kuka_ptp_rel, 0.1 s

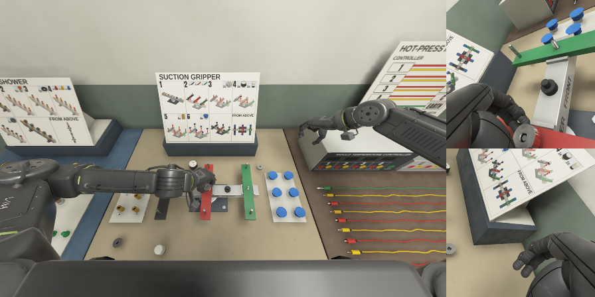R joints 74 76 -80 103 96 -50 -18, 508 -328 222, 0 0 -100, 77 64 0, 40, tips 13 13 105, 20 65 106, 5 65 105, -9 34 55, -18 33 50. L joints 63 49 -98 136 27 -61 58, 355 60 120, 0 -1 -100, -74 67 0, 24, tips 13 -22 104, 19 -57 105, 5 -58 105, -8 -34 53, -18 -33 49. Torso joints 807. Base. Head 0 52. Camera 128 -1 650, 61 0 -79, 0 -100 0

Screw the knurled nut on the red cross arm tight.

R: PTP_REL {A1 -0.08, A2 0.03, A3 -0.04, A4 0.02, A5 -0.02, A6 0.12, A7 -0.04}
L: PTP_REL {A1 6.22, A2 -1.11, A3 -5.43, A4 -3.48, A5 13.90, A6 7.18, A7 -18.14}
L: GRIP(7.6)
L: SET_ring({ring_x 0.0, ring_y 0.0, ring_z -1.5})
